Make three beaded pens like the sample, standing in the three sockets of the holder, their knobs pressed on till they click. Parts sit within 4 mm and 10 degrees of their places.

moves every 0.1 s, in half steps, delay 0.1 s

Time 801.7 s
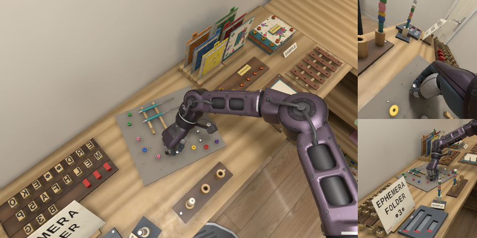C564 R502679308511598483416500446003t513528605i513550606m505537562r492534556l482533550e567607303

R500466492r500500498
R500440478500496500500m500500497r500500498l500500498
R502420455500490500500t501506499r500500498
R503412432500484500500
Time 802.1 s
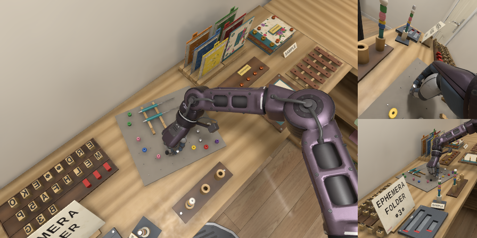C564 R502671305512598483417500444003t512528604i513549606m505537559r492534553l482533547e570599303

R503412418500478500500
R504416412498474500500
R505420407498472498500
R510424404498472498500
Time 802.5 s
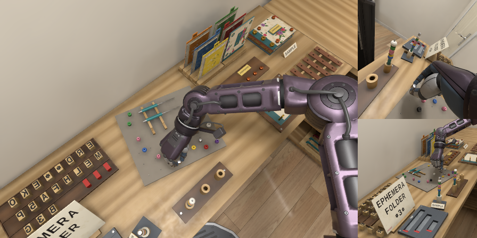C564 R503654289514598485427500432003t512528605i513550606m505537558r492534552l482533547e573586302

R516430403500474500500
R520448415500480500500
R524472432498488500500
R518490456
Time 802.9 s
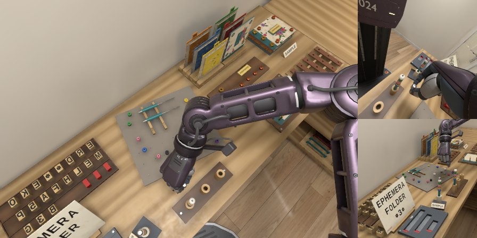C564 R507642272516598488438501421003t512528605i513550606m505537558r492534552l482533547e575578300

R510498480
hold
hold
hold
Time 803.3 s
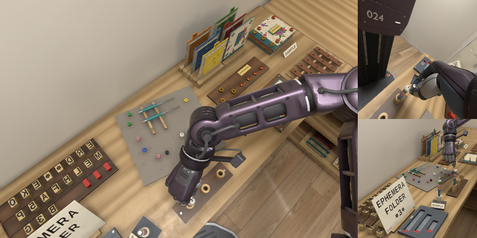C564 R509642268516598487439500421003t512528605i513550606m505537558r492534552l482533547e576577299

hold
R504502491
R510504486
R508506488
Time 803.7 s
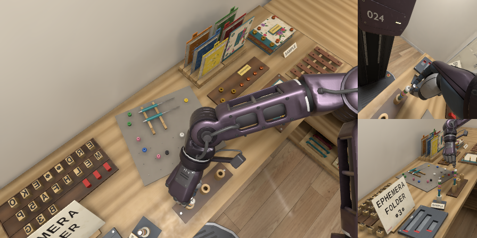C564 R510642267516598487439499421003t512528605i513550606m505537558r492534552l482533547e577577299

R503506493
R499506496
R500508498
hold
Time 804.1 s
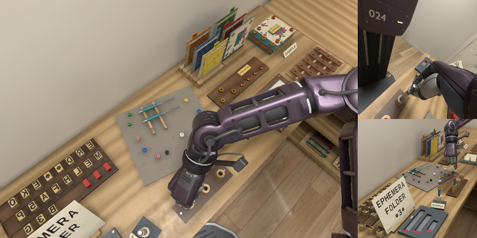C564 R511643266516598487439500421003t512528605i513550606m505537558r492534552l482533547e577578299

hold
hold
R498502498
R498504498
R498504498
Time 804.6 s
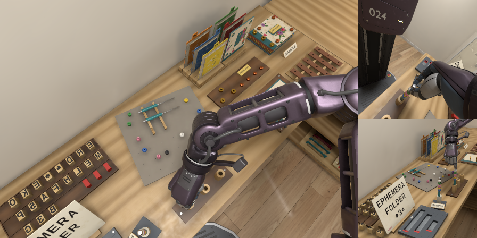C564 R511644266516598487439499421003t512528605i513550606m505537558r492534552l482533547e577578300

hold
hold
Rt502509498i501493498r500500499
R499502496t502515495i502487495m500500499l501501499
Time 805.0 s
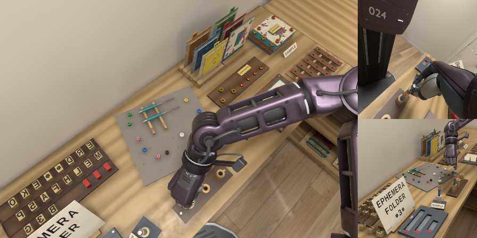C564 R511644266516598487439499421003t513528605i513550606m505537558r492534552l482533547e577579300

Rt503521491i504480491m500500498r500501498l501501498
Rt503522491i504478491m500500497r500500498
Rr500500498l500500498
R498502498m500500498r500500498
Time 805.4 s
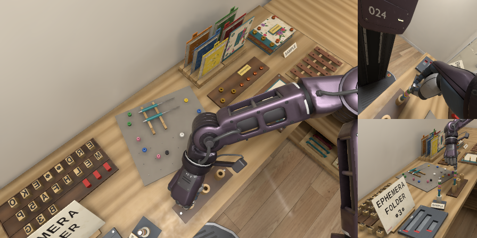C564 R511645266516598487439499421001t513530604i513549606m505537555r492534549l482534545e577579300

R498504498t502521491i504479490m500500498
R498506498
R500506498
R500506498m500501499r499501499l500501499
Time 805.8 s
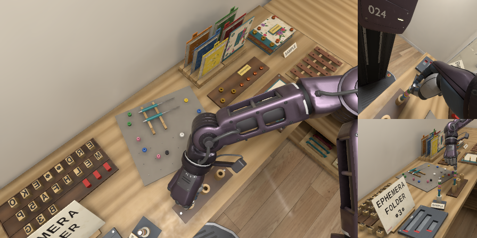C564 R511645266516598487439499421001t513529604i513549605m505537553r492535548l482534544e576579300

hold
hold
hold
R498500498
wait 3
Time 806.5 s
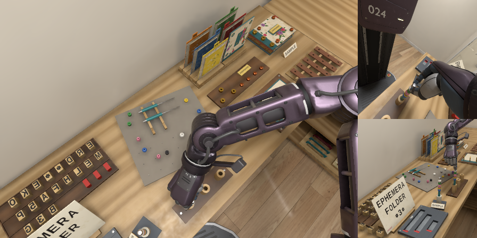C564 R511645266516598487439499421002t513530604i513549605m505538553r491535547l482535543e576579300

R500500498
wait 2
R498500498
hold
R500502498t501511496i502489496
R500504498t500501500i500499500
R500504498t500498500i500502500
R500504498t500496500i499504500
Rt500492500i499508500m500500502r500500501l500500501
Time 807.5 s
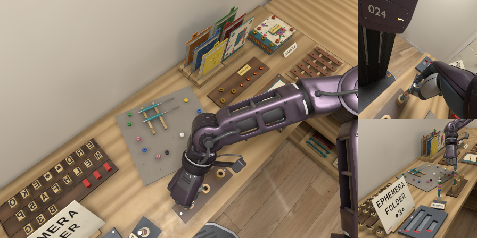C564 R511645266516598487439499421005t513528605i513551606m505538553r491535547l482535543e576579300

Ri500507499m500499506r500499504l500499503
Rt500496500m500499504r500499503
Ri500501500m500499505r500499505l501499504
Rm500499504l500500503
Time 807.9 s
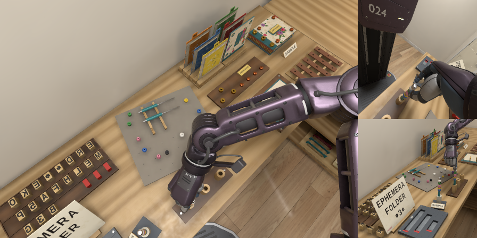C564 R511646266516598487439499421014t513521604i513558605m506537557r491534551l481534546e576579300

R498498498m500500502r500500504
R491494508m500500502r500500502l500500501
R481486520m500500502
R471490540493508505500r500500501l501500501
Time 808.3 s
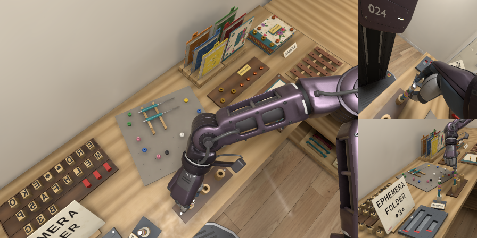C564 R510645267516598487439500421014t513521604i513558606m506536561r491534555l481534548e576579300

R467502561480520514500
R472516577472532522500l500500501
R476522580470542526500l500499501
R480524575472546526500
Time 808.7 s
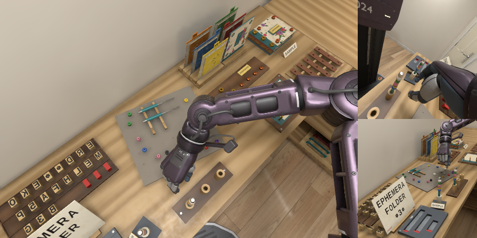C564 R504646280503596472429482432014t513521604i513558606m506536562r491534556l482534549e581591302

R481524569472552526500
R482524565474556523500
R483524560477558519500
R483524558480562514500
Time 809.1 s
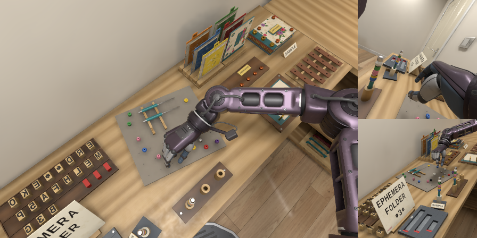C564 R499650294474587458415459467014t513521604i513558606m506536562r491534556l482533550e590605301

R482524556482564512500
R482524554483564505500
R482524554484564501500
R481524552485564495500
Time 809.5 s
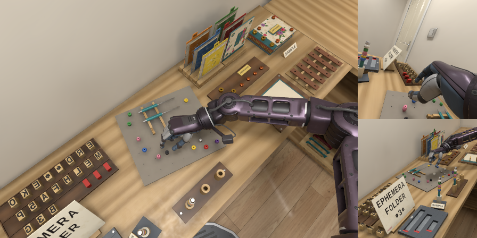C564 R495655306451580464413452512014t513521604i513558606m506536562r491534556l482533550e595611299

R479524553484564489500
R478522555481562485500
R476524557480560481500
R475528560479556475500
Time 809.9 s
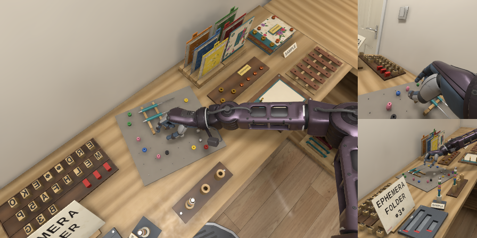C564 R491660318444580477424463554014t513521604i513558606m506536562r491534556l482533550e590607301

R473532562476552472500
R474536566476546472500
R474540568474542472500
R479540559479532475500
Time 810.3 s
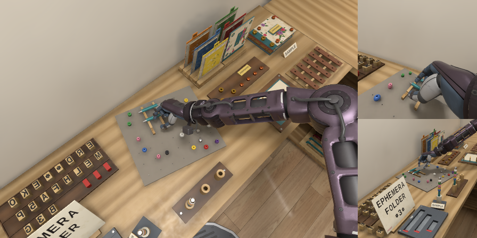C564 R487668332452586481443487581014t513521604i513558606m506536562r491534556l482533550e570595303

R484536542486520482500
R490526522494510491500
R495514507497504496500
hold
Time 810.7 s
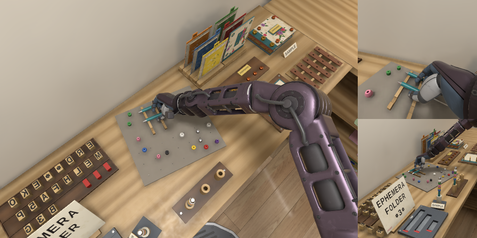C564 R484675340458588478454500589014t513521604i513558606m506536562r491534556l482533550e557594302

hold
hold
hold
R500514498
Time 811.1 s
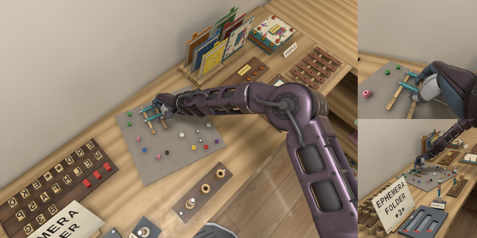C564 R484675340458588478454500589014t513521604i513558606m506536562r491534556l482533550e557594302

R502528500502502500500
R502524500
hold
hold
